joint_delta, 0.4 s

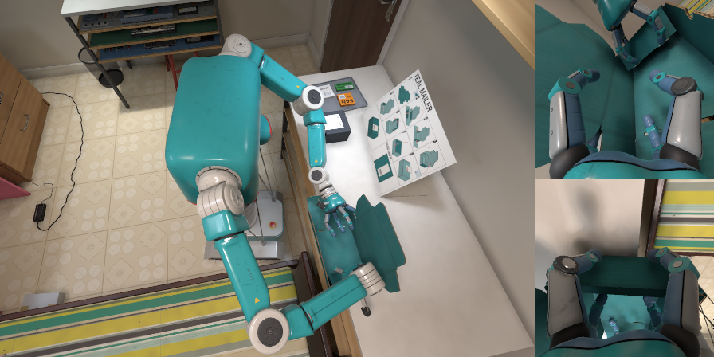R joints 31 72 -36 99 79 -80 -118, 430 -426 37, 5 10 -99, -83 56 2, 85, tips 0 -48 123, 48 0 123, 0 50 123, -48 0 123. L joints 68 0 -93 68 -47 -24 -152, 435 -253 63, 41 -89 -18, -91 -41 -6, 87, tips 0 50 123, 51 0 123, 0 -51 123, -50 0 124. Torso joints 421. Base. Camera 165 -542 1014, -1 46 -89, 100 0 -1

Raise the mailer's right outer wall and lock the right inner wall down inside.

R500499499497500501497489t500505500i495500500m500494500r504500500 L477495506486465509516485i500500500m500505501r467500489
